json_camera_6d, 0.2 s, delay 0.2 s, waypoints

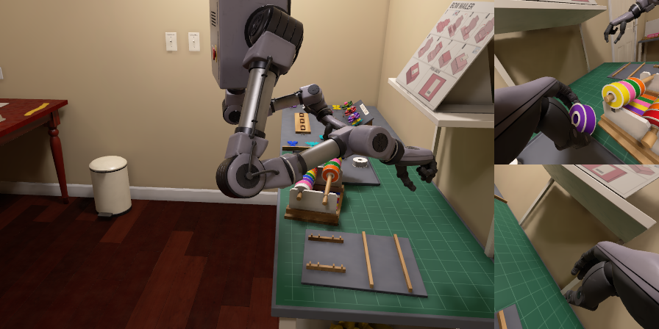R 449 45 1094, 42 81 41, 82 -53 21, 30, tips 15 24 124, 22 69 125, 5 69 126, -11 40 66, -27 38 59. L 336 -57 1568, -4 100 -8, -80 1 60, 52, tips 15 -13 124, 24 -80 125, 5 -80 125, -12 -43 55, -28 -40 51. Base. Camera 670, 0 -93 -38
{"right": {"position": [0.449, 0.045, 1.094], "rotation": [-0.390, -0.245, 0.888, 0.821, -0.529, 0.215], "gripper": 0.030, "thumb": [0.015, 0.024, 0.124], "index": [0.022, 0.069, 0.125], "middle": [0.005, 0.069, 0.126], "ring": [-0.011, 0.040, 0.066], "little": [-0.027, 0.038, 0.059]}, "left": {"position": [0.336, -0.057, 1.568], "rotation": [-0.595, -0.085, -0.799, -0.803, 0.014, 0.596], "gripper": 0.052, "thumb": [0.015, -0.013, 0.124], "index": [0.024, -0.080, 0.125], "middle": [0.005, -0.080, 0.125], "ring": [-0.012, -0.043, 0.055], "little": [-0.028, -0.040, 0.051]}, "base": [0.000, 0.000, 0.000]}

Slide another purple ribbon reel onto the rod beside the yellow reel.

{"right": {"position": [0.449, 0.045, 1.095], "rotation": [-0.386, -0.250, 0.888, 0.825, -0.524, 0.211], "gripper": 0.030, "thumb": [0.015, 0.024, 0.125], "index": [0.023, 0.069, 0.125], "middle": [0.005, 0.069, 0.126], "ring": [-0.012, 0.040, 0.065], "little": [-0.027, 0.038, 0.059]}, "left": {"position": [0.331, -0.056, 1.556], "rotation": [-0.538, -0.237, -0.809, -0.839, 0.059, 0.541], "gripper": 0.037, "thumb": [0.016, -0.028, 0.123], "index": [0.023, -0.072, 0.125], "middle": [0.005, -0.073, 0.123], "ring": [-0.012, -0.042, 0.056], "little": [-0.028, -0.040, 0.051]}, "base": [0.000, 0.000, 0.000]}
